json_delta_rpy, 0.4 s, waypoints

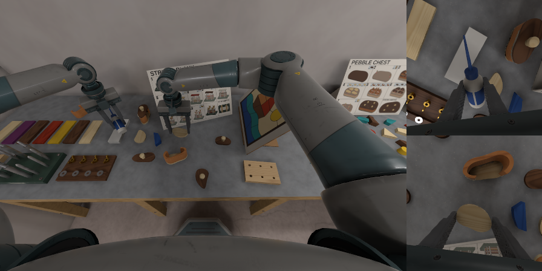R 563 118 68, -1 -1 -100, 0 100 -1, 78. L 581 412 97, 0 0 -100, 61 -79 0, 37. Base. Head 0 52. Camera 132 3 579, 62 0 -79, 0 -100 0

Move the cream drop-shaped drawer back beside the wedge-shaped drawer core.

{"right": {"position": {"x": -2.0, "y": 8.0, "z": -50.0}, "rotation": {"roll": 0.4, "pitch": -0.5, "yaw": 0.3}, "grip": 0.53}, "left": {"position": {"x": -0.1, "y": -0.5, "z": -0.2}, "rotation": {"roll": 0.0, "pitch": 0.4, "yaw": 0.0}, "grip": 0.20}, "base": {"forward": 0.0, "left": 0.2, "turn_left": 0.0}, "head": {"pan": -0.4, "tilt": -0.1}}
